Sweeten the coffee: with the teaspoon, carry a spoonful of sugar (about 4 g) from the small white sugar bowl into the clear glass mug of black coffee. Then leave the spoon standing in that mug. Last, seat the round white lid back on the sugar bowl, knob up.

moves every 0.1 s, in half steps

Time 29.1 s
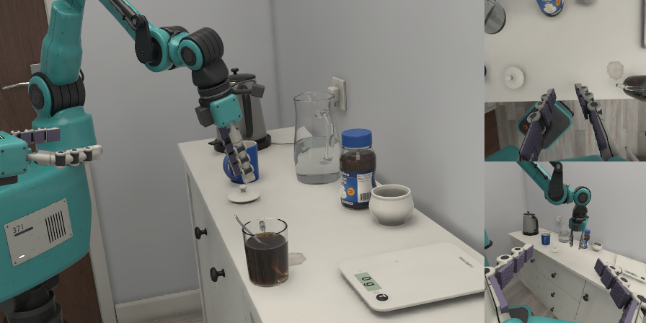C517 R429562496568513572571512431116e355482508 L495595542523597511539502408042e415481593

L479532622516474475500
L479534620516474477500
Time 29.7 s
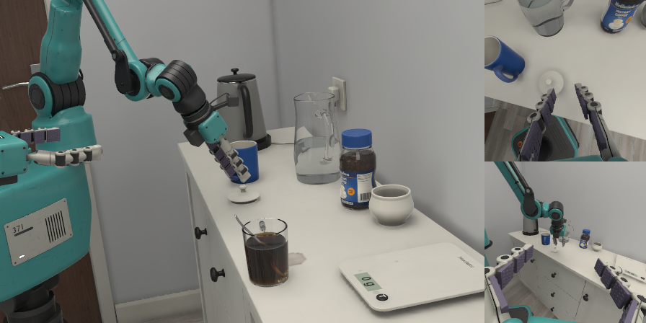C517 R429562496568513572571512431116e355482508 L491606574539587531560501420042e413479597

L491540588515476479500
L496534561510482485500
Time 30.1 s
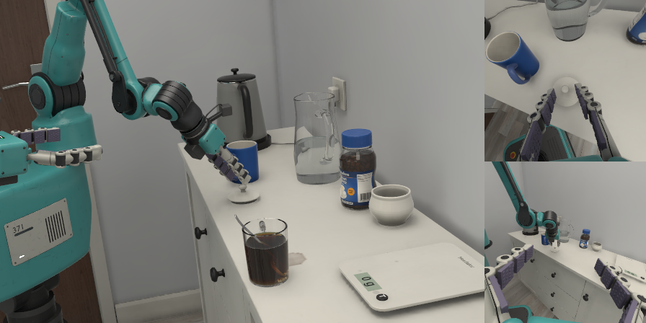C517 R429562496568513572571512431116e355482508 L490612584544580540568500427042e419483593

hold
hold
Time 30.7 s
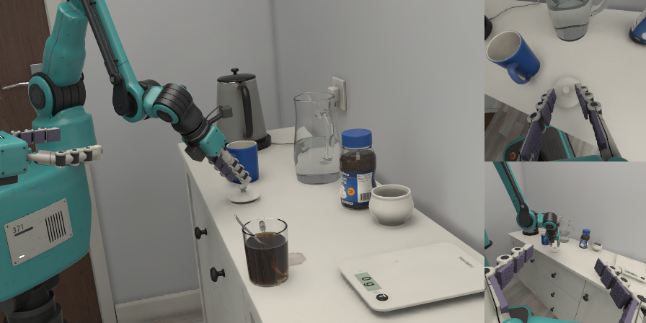C517 R429562496568513572571512431116e355482508 L490612585544580541568500427042e420484592

L500498500
hold
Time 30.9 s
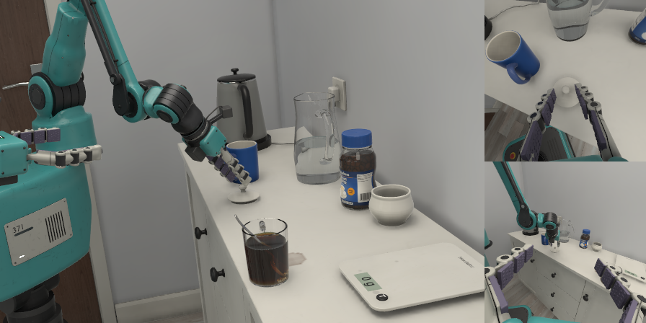C517 R429562496568513572571512431116e355482508 L490612584544580541568500427042e420484592

hold
hold
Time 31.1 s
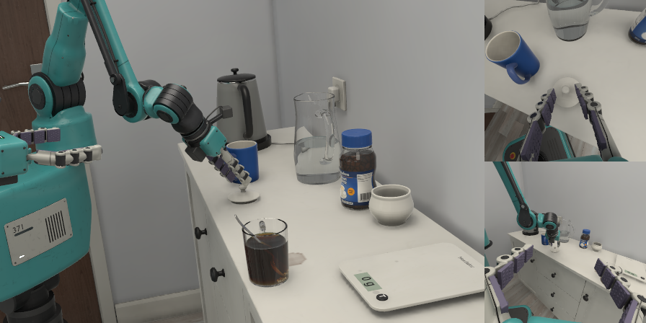C517 R429562496568513572571512431116e355482508 L490612584544580541568500427042e420484592

hold
hold
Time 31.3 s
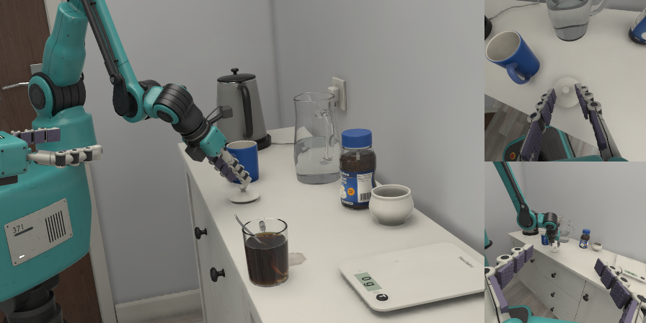C517 R429562496568513572571512431116e355482508 L490612584544580541568500427042e420484592

hold
hold
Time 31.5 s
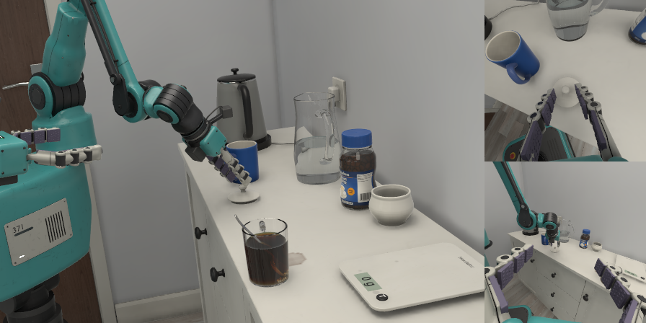C517 R429562496568513572571512431116e355482508 L490612584544580541568500427042e420484592

L504514507498500501493
L510528514
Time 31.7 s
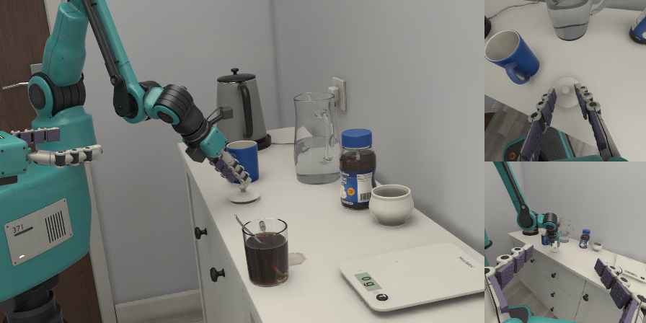C517 R429562496568513572571512431116e355482508 L490613585544580541568500427040e421485592

L512532515
L509522512
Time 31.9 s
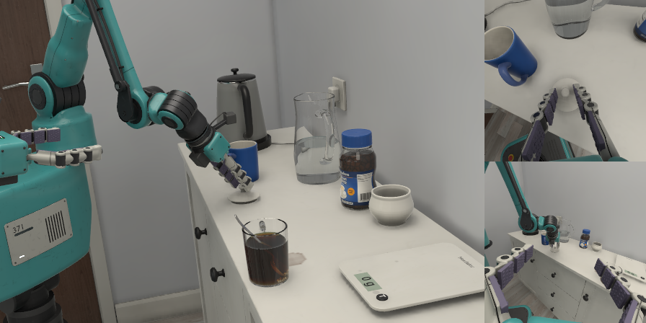C517 R429562496568513572571512431116e355482508 L492617586543580540568500427035e424487591

L504510507
hold
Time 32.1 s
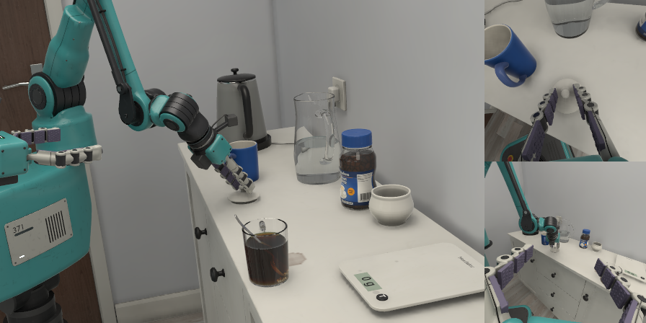C517 R429562496568513572571512431116e355482508 L493618587543581540568500427035e425488590

hold
hold
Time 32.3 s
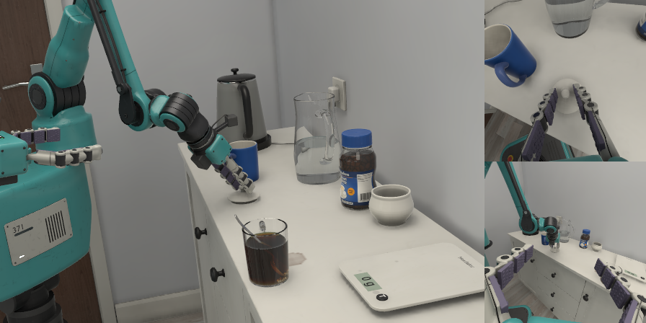C517 R429562496568513572571512431116e355482508 L493618587543581540568500427035e426488590

L498496501500500500466
hold
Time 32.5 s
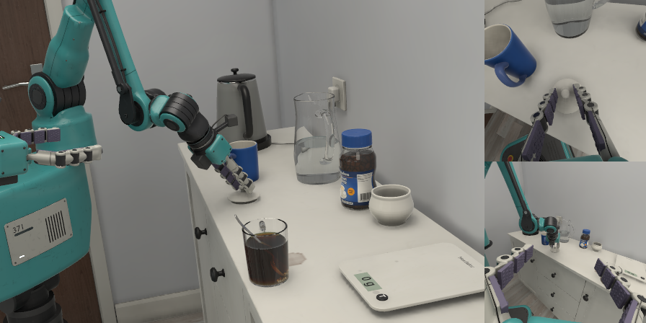C517 R429562496568513572571512431116e355482508 L493618587543581540568500427031e426488590

hold
hold
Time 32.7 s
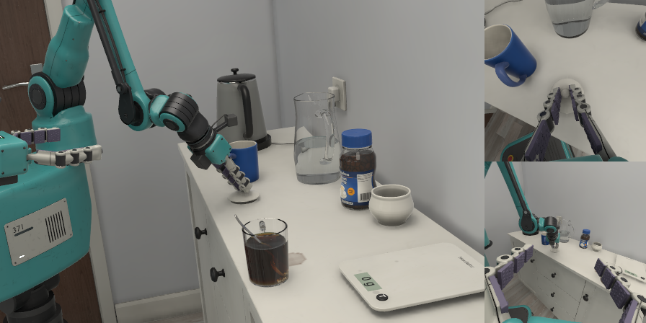C517 R429562496568513572571512431116e355482508 L492618587543581540568500427018e425488590

L501498502
hold
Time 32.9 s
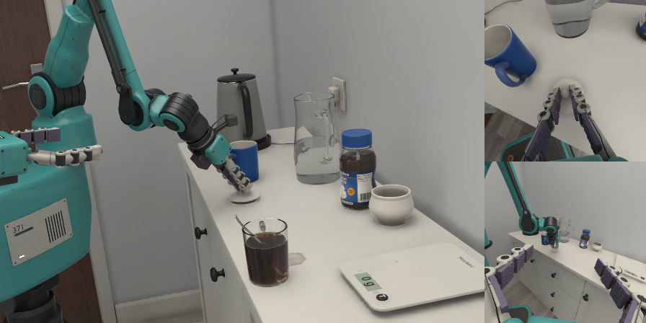C517 R429562496568513572571512431116e355482508 L493618587543581540568500427018e425488590

L501490496
L505478486
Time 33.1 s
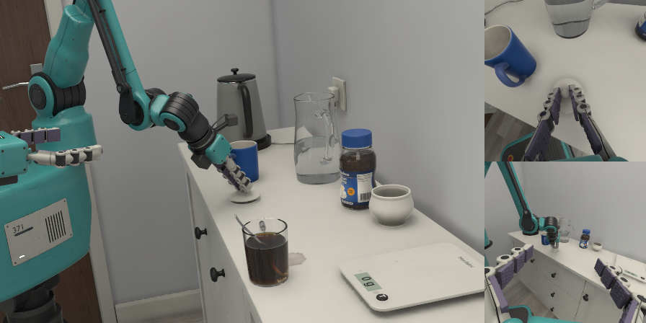C517 R429562496568513572571512431116e355482508 L493617586543581540568500427018e425488590

L513464463500506500500
L526454435500512500500
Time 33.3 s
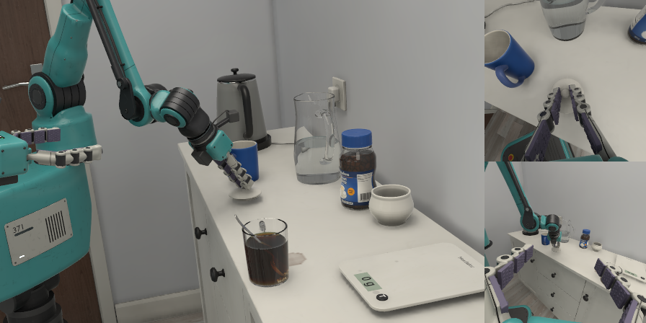C517 R429562496568513572571512431116e355482508 L494615584543581540568500426018e423486591

L537452409499518498500
L546454396499520498500
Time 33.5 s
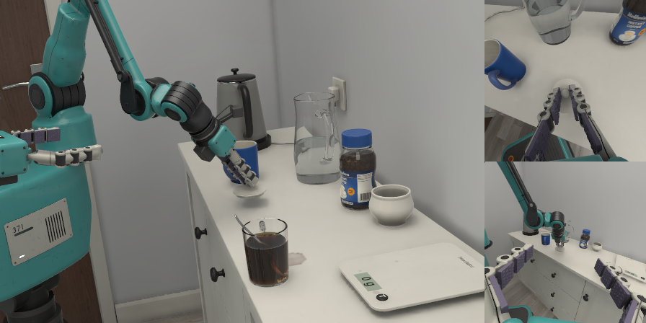C517 R429562496568513572571512431116e355482508 L498610574546581537563500422018e421485590

L556460394499522498500
L563464398499524498500
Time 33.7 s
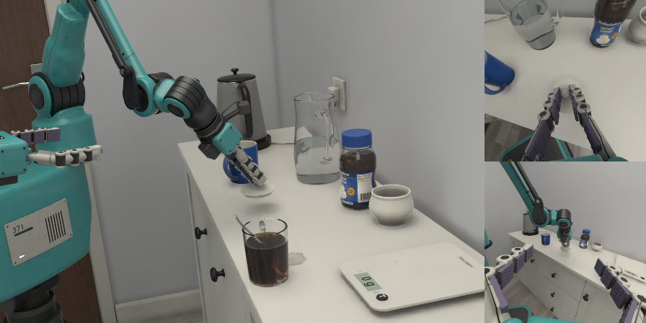C517 R429562496568513572571512431116e355482508 L502606564548580534558500418018e420485589

L573468401498524499500
L581470409498524499500
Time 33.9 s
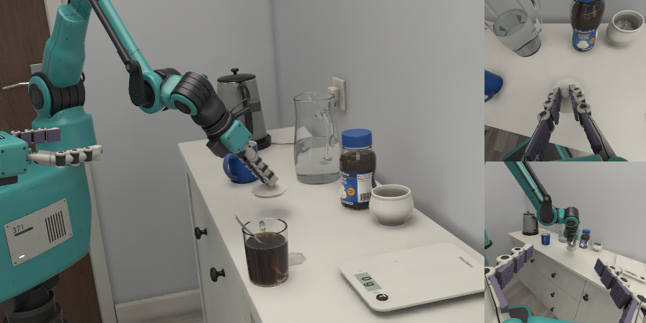C517 R429562496568513572571512431116e355482508 L507604557550580532553500415018e421487587

L590472419499526498500
L599474429499526498500
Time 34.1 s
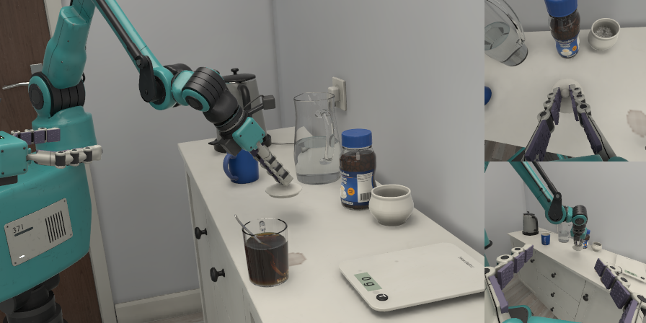C517 R429562496568513572571512431116e355482508 L515602549552581528547500412018e423489585

L608476441499526498500
L616478454498526499500
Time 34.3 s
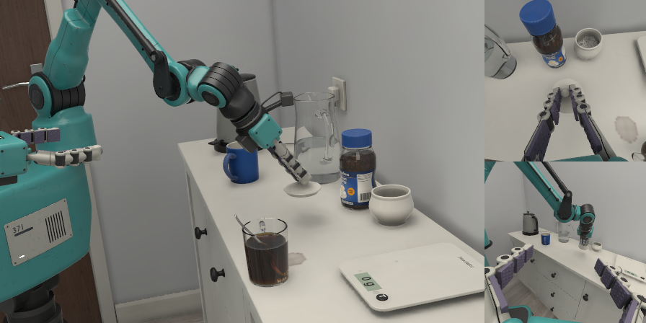C517 R429562496568513572571512431116e355482508 L524600542554581524540500408018e426491583

L620480467498526499500
L623482479499526498500
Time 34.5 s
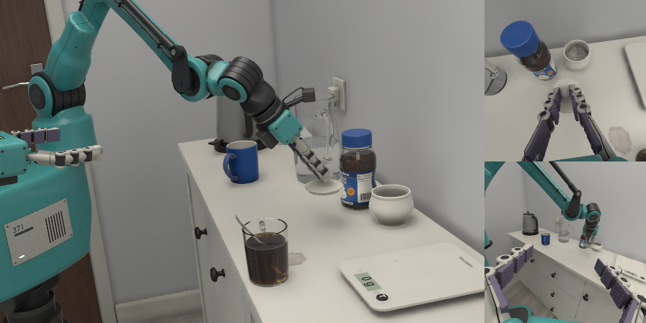C517 R429562496568513572571512431116e355482508 L537598538556581518530500405018e430495583

L623486489499524498500
L626490499499524498500
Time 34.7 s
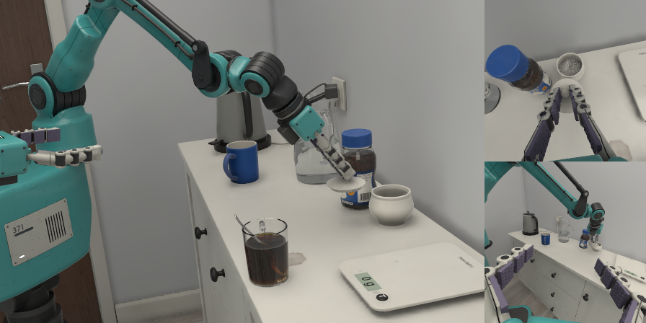C517 R429562496568513572571512431116e355482508 L546597536557581515525500403018e435498583

L618496505499524498500
L602500509499522498500
